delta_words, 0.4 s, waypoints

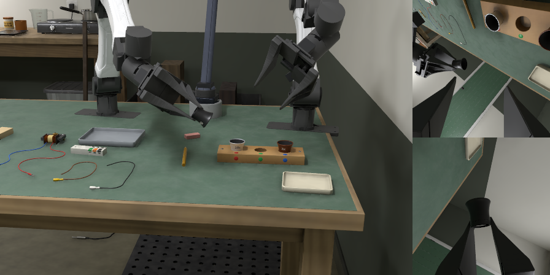R -24 278 1029, 62 28 -73, 56 -81 16, 27. L 145 258 1105, -70 55 -45, 71 54 -45, 75. Camera 417, 0 31 95, 100 0 0

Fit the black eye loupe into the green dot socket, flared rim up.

R right 13 up 19 away 18 tipaway 2 cw 3 tipright 16 close 4 L left 23 up 18 near 14 tipaway 8 ccw 2 tipleft 14
